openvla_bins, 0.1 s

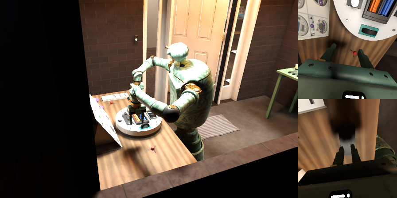R -105 -26 1996, -3 88 48, 92 -17 36, 22. L -80 146 1473, -2 87 49, 93 -16 33, 68. Base. Camera 1022, 3 -87 -49

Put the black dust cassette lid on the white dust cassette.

128 134 131 127 133 130 51 128 128 128 128 128 128 158 128 128 128
